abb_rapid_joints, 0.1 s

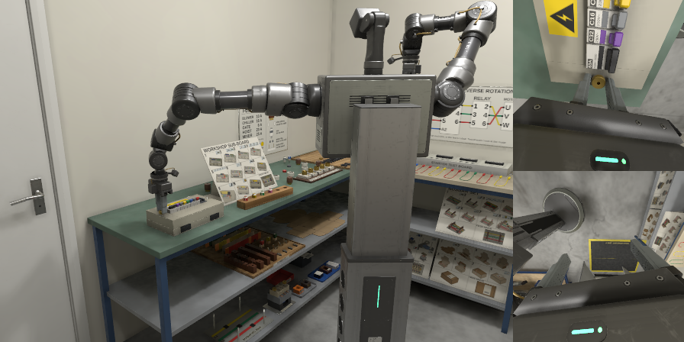R joints -30 147 61 116 -77 47 100, 417 -259 532, 0 0 -100, 90 -44 0, 110. L joints 51 96 -102 72 -41 18 -154, 172 786 89, 0 0 -100, -74 -68 0, 28. Torso joints 901. Base. Camera -1313 386 635, 97 1 -25, 1 -100 -1
T_ROB_R: MoveAbsJ [-29.5,146.5,60.7,115.7,-76.9,47.2,100.4], vmax, fine, tool0;
T_ROB_R: g_MoveTo 110.0;
T_ROB_L: MoveAbsJ [50.8,96.1,-102.2,71.8,-41.3,18.0,-154.1], vmax, fine, tool0;
T_ROB_L: g_MoveTo 28.3;
Set_torso [901.3];
Set_base [0.0,0.0,0.0];

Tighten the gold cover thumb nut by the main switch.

T_ROB_R: MoveAbsJ [-29.5,146.5,60.5,116.0,-76.6,47.1,100.6], vmax, fine, tool0;
T_ROB_L: MoveAbsJ [59.4,97.7,-106.4,72.8,-45.5,15.8,-140.1], vmax, fine, tool0;
Set_torso [902.3];
